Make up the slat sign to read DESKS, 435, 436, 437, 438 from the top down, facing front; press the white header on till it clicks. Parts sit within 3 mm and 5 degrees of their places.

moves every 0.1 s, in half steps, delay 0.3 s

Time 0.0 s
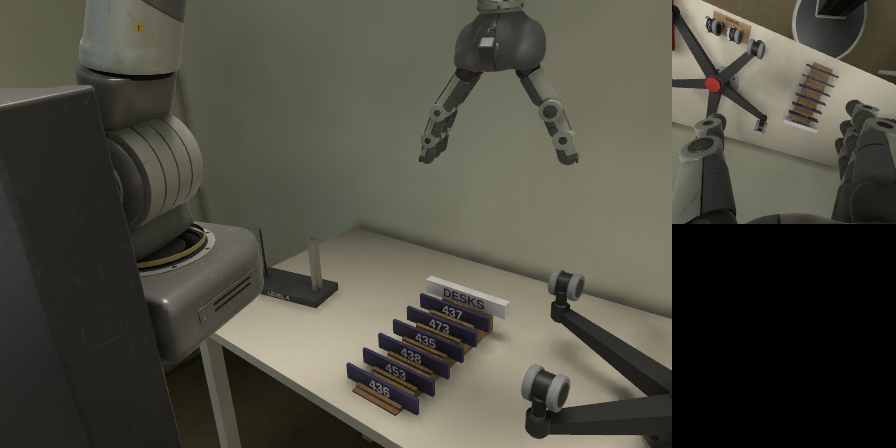C522 R552548434500600500411500546152t500408676i530590678m500590678r470590678e467444398

hold
B495500500
B484500500
B469500500
B455500500
B447500500
B444500500
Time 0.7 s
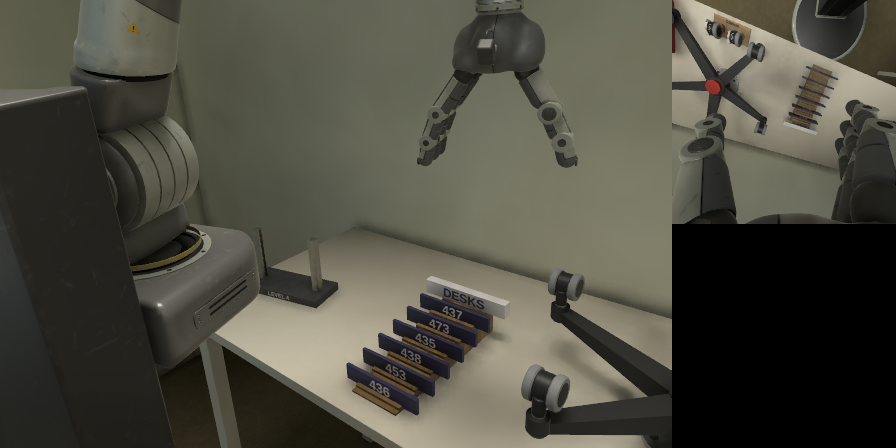C522 R549548429500600499411500546152t500408676i530590678m500590678r470590678e464444392

B447500500
B454500501
B467500501
B482500500
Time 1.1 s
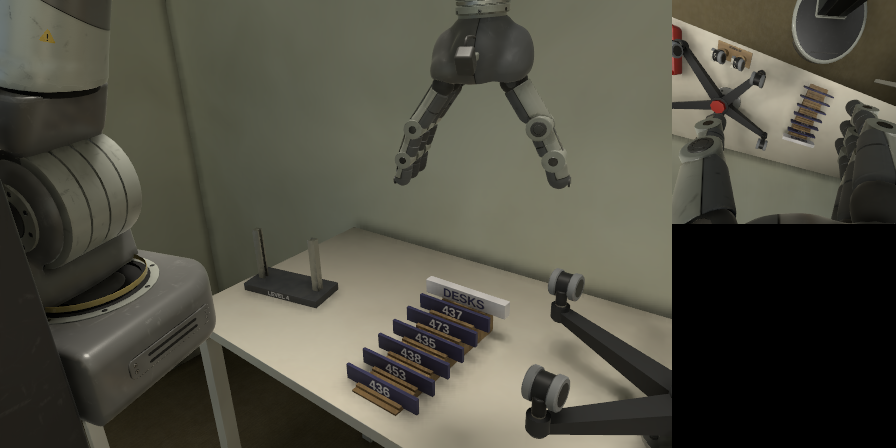C522 R539548410500600500411500546152t500408676i530590678m500590678r470590678e455444376

hold
hold
hold
hold
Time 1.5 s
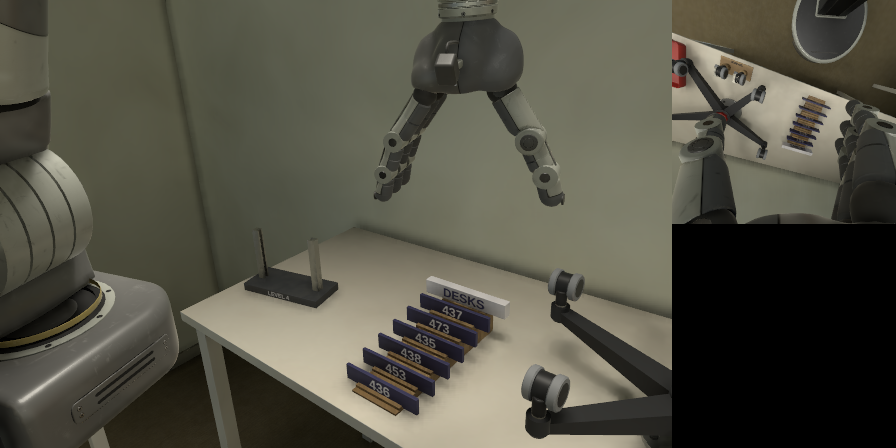C522 R533548398500600500411500546152t500408676i530590678m500590678r470590678e448444363

hold
hold
hold
hold
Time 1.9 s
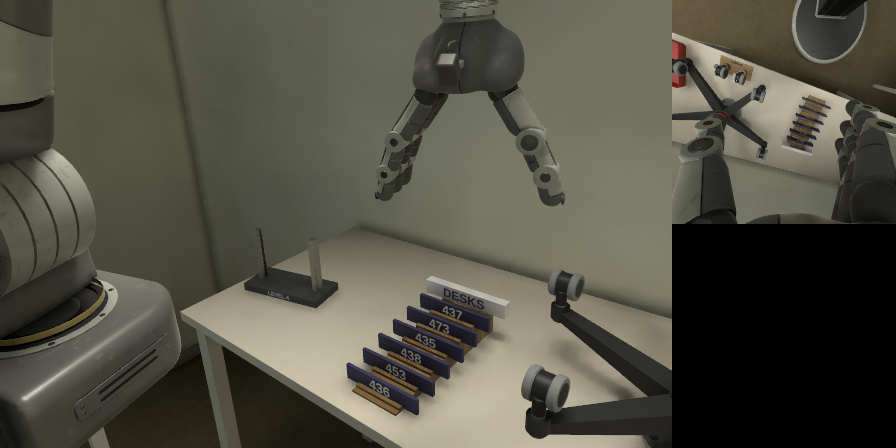C522 R534548399500600500411500546152t500408676i530590678m500590678r470590678e448444363

hold
R499506506500504500500t500508500i500492500m500492500r500492500
R499512511501508502500t500512500i500488500m500488500r500488500
R496520518503514500500i500489500m500489500r500489500
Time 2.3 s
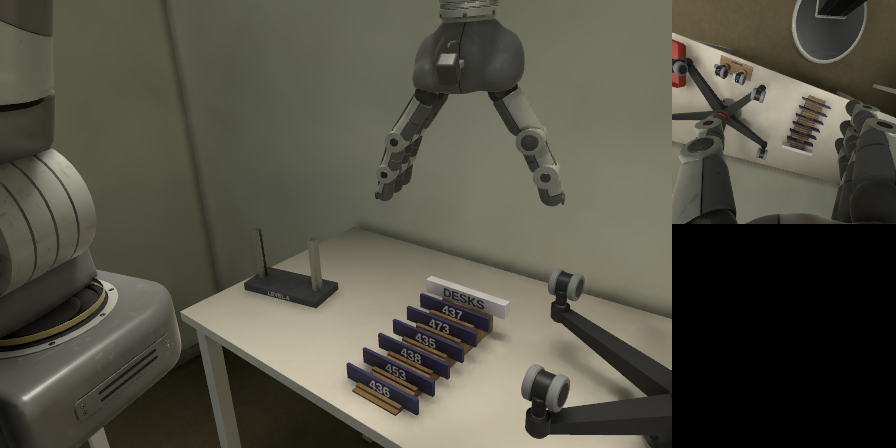C522 R534548399500600500411500546152t500408676i530590678m500590678r470590678e448444363

R494528525504520499500t500509499i500490499m500490499r500490499
R493536533504524499500t500507499i500489499m500489499r500489499
R494542538504528502500t500507500i500489500m500489500r500489500
R494548541506532501500t500507500i500488500m500488500r500488500
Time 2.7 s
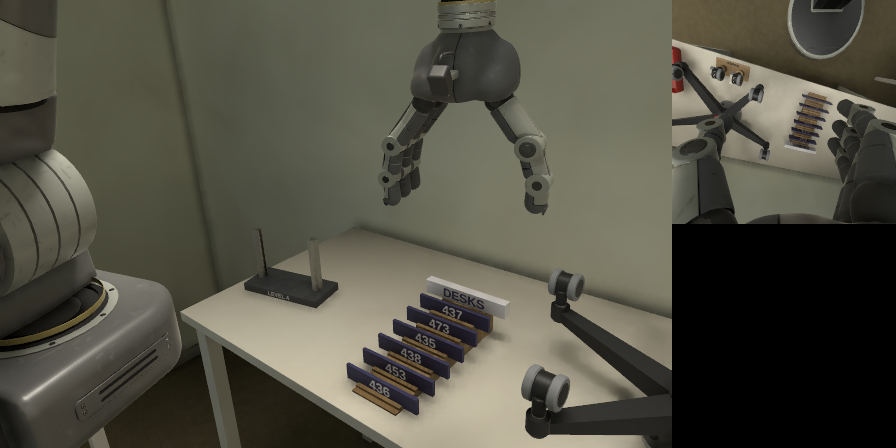C522 R533551402500600501415499553135t500419676i530578679m500578679r470578679e450445363

R492552545506534501500t500507500i500488500m500488500r500488500
R489550547506536501500t500508500i500488500m500488500r500488500
R490550546507536499500t500508499i500488500m500488500r500488500
R492552545507536499500t500509499i500488500m500488500r500488500
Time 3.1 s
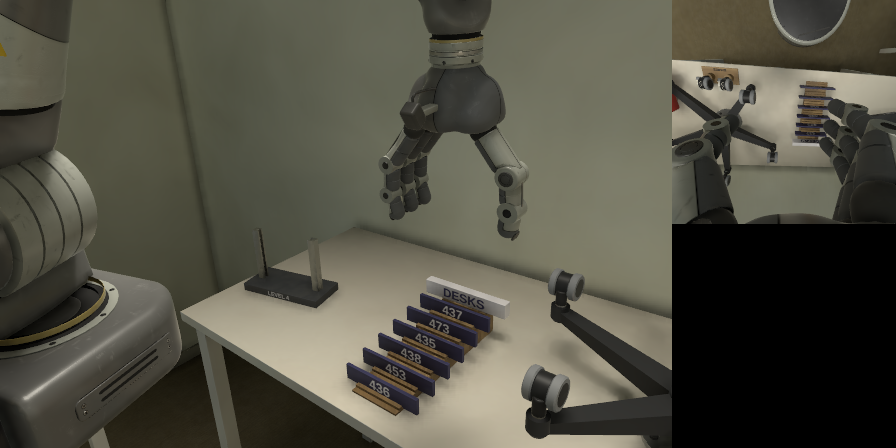C522 R531562412500600505432496573110t500428676i530562678m500562678r470562678e456447364

R492552545507534499500t500510500i500488500m500488500r500488500
R490550546507534499500t500511500i500488500m500488500r500488500
R489552547506536501500t500511500i500488500m500488500r500488500
R490550546506536501500t500511500i500488500m500488500r500488500
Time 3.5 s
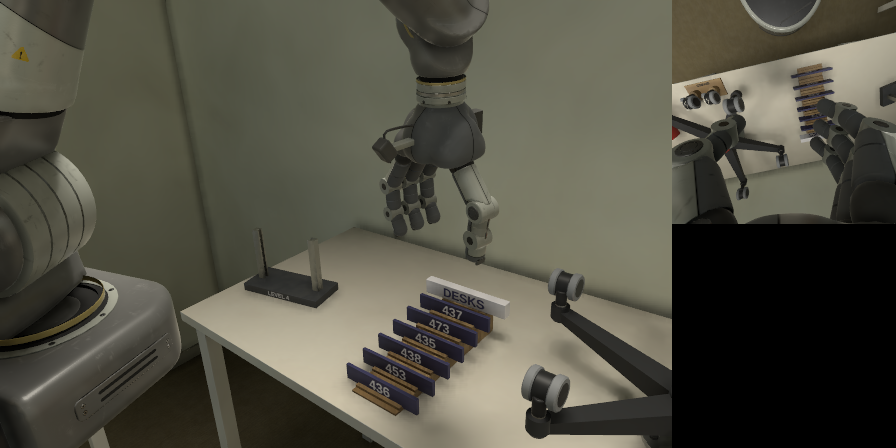C522 R529574422501600510455492589087t500437676i530548678m500548678r470548678e462450368

R490552546507536499500t500511500i500488500m500488500r500488500
R490550546507534499500t500512500i500488500m500488500r500488500
R490550546507534499500t500512500i500488500m500488500r500488500
R490550546507536499500t500512500i500488500m500488500r500488500
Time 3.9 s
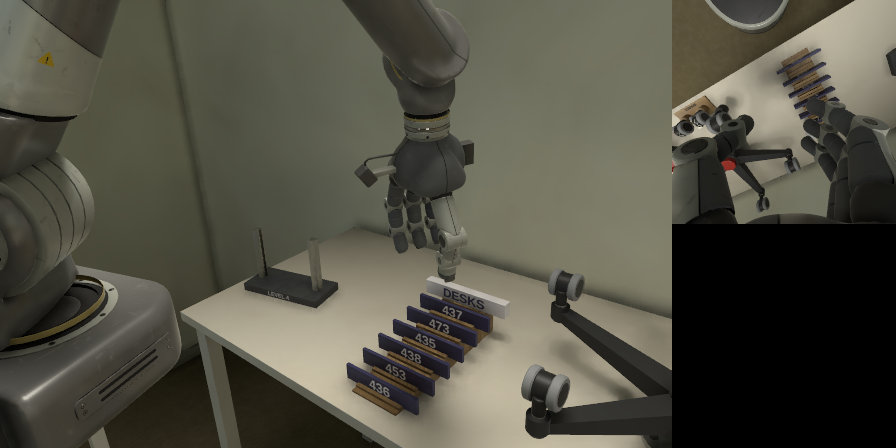C522 R528584431503599513477488597064t500448676i530535678m500535678r470535678e467452372

R490552546506536501500t500512500i500495500m500495500r500495500
R491552543506536501500t500512500i500495500m500495500r500495500
R491554543507536499500t500512500
R491556540507534499500t500512500
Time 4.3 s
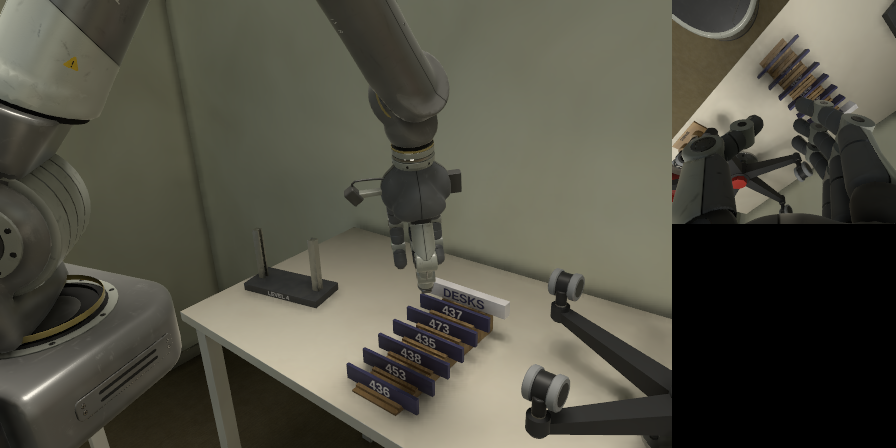C522 R525595442507599516504484599037t500461676i530522678m500522678r470522678e472456380

R491558537506534501500t500504499i500497499m500497499r500497499
R495560532506536501500t500514495i500491497m500491497r500491497
R494562528507536499500t500503500i500499500m500499500r500499500
R494564522507536499500t500512497i500495499m500495499r500495499
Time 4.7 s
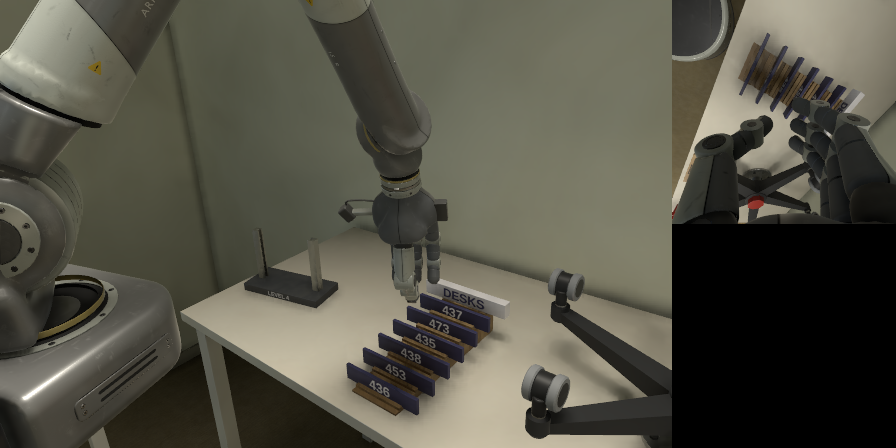C522 R524608451510598518530480593021t500474676i530518678m500518678r470518678e476461391

R494566518506536501500t500498502i500504501m500504501r500504501
R496562511504532499500t500499502
R498554507504526499500t500497502i500504501m500504501r500504501
R498544504503516500500
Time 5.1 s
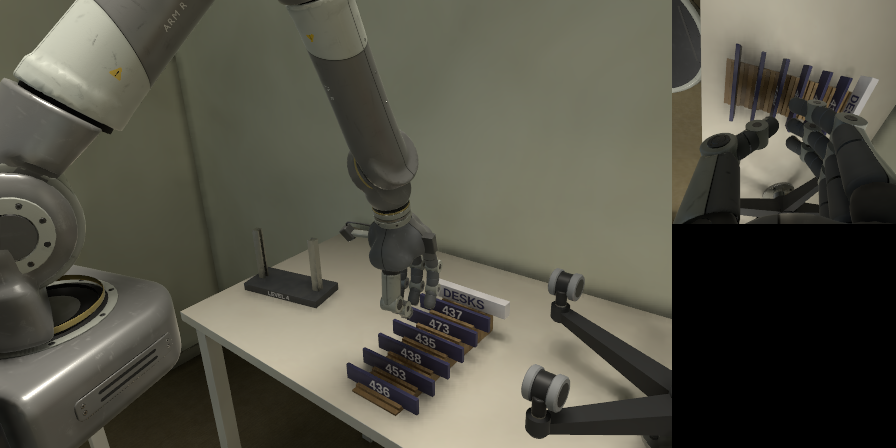C522 R522622457514597519555476580008t500482674i530514677m500514677r470514677e478469405

R498536501502506499500
R500524500
R500516500
R500508500
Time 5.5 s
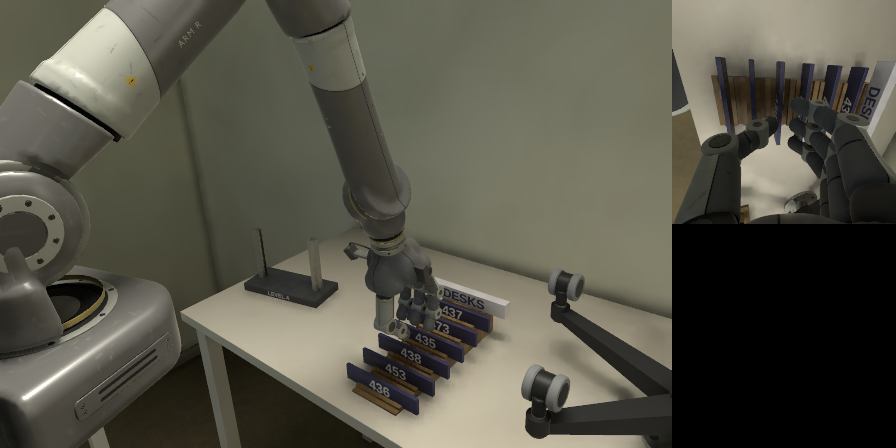C522 R522633458517597519567475569014t500480676i530517678m500517678r470517678e480476415

R500504500
hold
hold
hold
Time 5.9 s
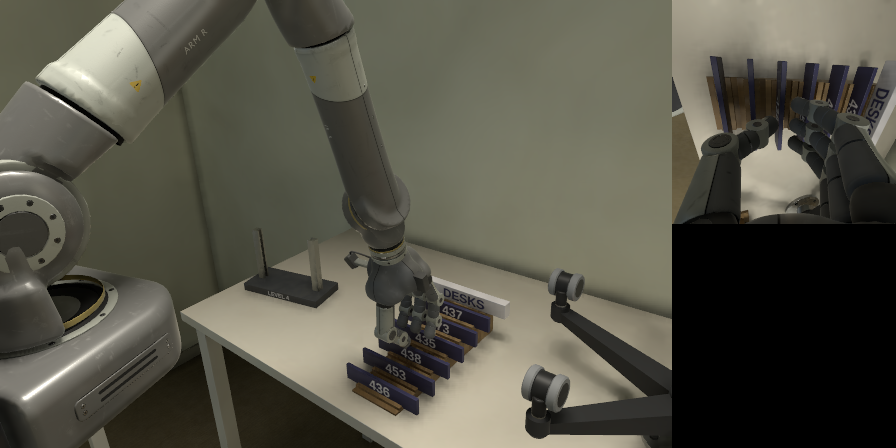C522 R522636458518597519567474569014t500480676i530517678m500517678r470517678e481479417

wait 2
R501512504
R503522510
R502528509
R501528504
R499526498
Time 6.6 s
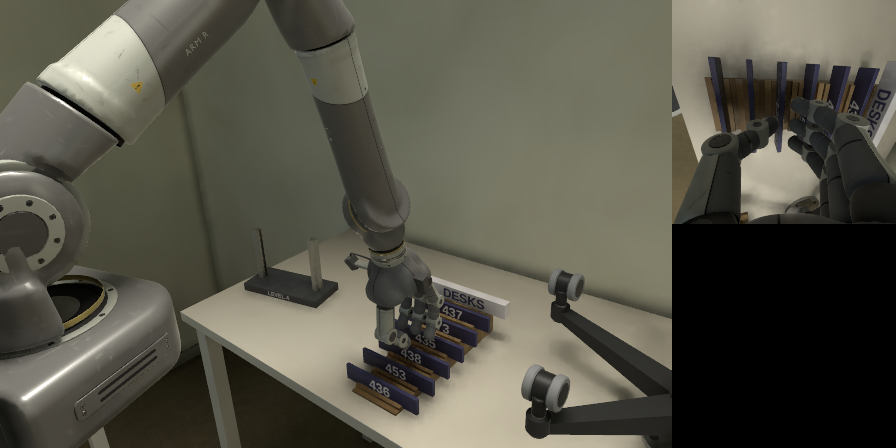C522 R522638459518597519567474570014t500480676i530517678m500517678r470517678e481480418

R500522497
R499518498
R499514498
R499508498
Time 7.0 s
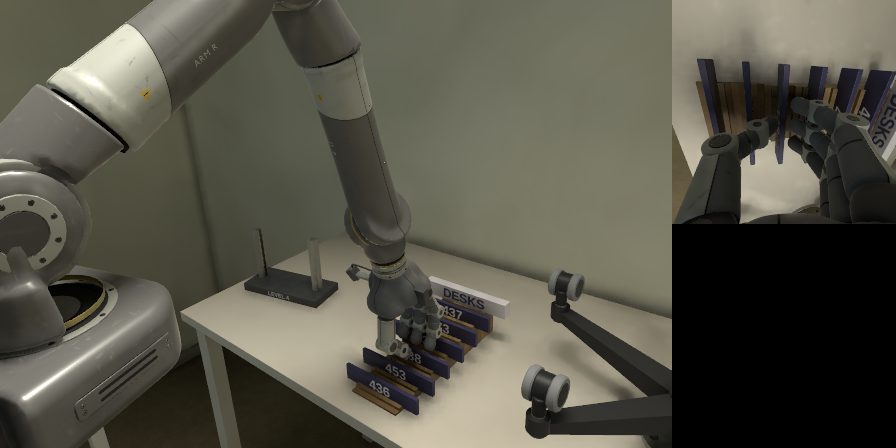C522 R522644460518597519567474569014t500480676i530517678m500517678r470517678e483485420

hold
hold
Rt500504500i500496500m500496500r500496500
R500500500t500505500
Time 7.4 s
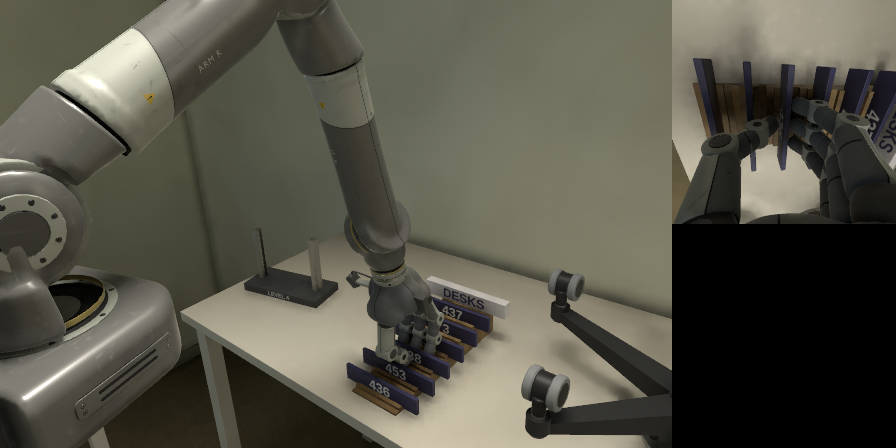C522 R522647460518597519567474569014t500480676i530517678m500517678r470517678e484488421

Rt500505500i500495500m500495500r500495500
Rt500505500i500495500m500495500r500495500
Rt500501500i500495500m500495500r500495500
Ri500499500m500499500r500499500
Rt500516493i500493497m500493497r500493497
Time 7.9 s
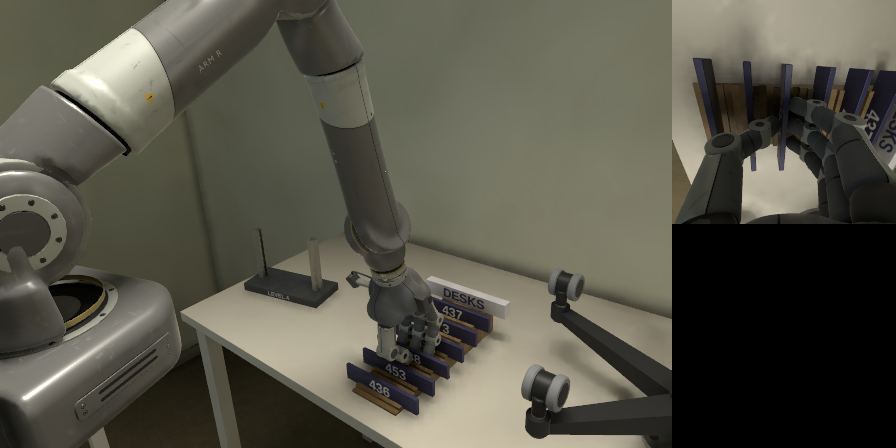C522 R522647459518597519567474569007t500484676i530514678m500514678r470514678e484488421

Rt500530483i500486493m500486493r500487493
Rt500539475i500480490m500480490r500480490
Rt500537476
Ri500480490m500480490
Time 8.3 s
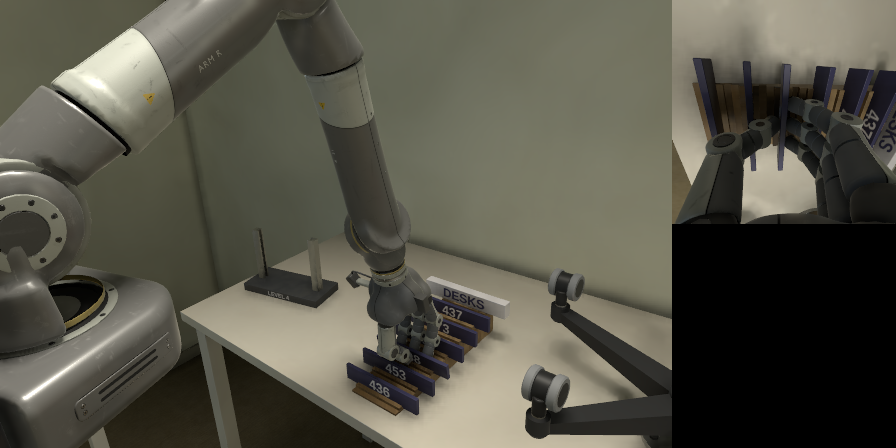C522 R522647459518597519567474569004t500484676i530512678m500512678r470511678e484488421

Rt500536477
hold
R500498500
R500492500
R500482500
